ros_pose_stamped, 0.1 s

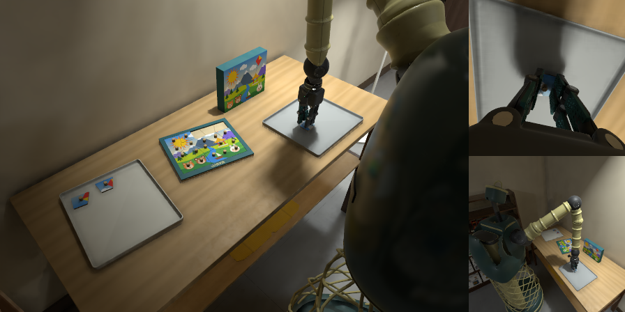R 315 -624 46, 0 0 -100, 85 -53 0, 23. Base. Camera 307 462 859, 19 -69 -69, -96 -27 0
pose: {position: {x: 0.3152, y: -0.6236, z: 0.0459}, orientation: {x: -0.876, y: -0.483, z: 0.000, w: 0.002}}
gripper: {position: 0.0226}
base: {forward: 0.0000, left: 0.0000, turn_left: 0.000}

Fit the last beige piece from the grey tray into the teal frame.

pose: {position: {x: 0.3141, y: -0.6236, z: 0.0353}, orientation: {x: -0.876, y: -0.482, z: -0.001, w: 0.002}}
base: {forward: 0.0001, left: 0.0000, turn_left: 0.000}
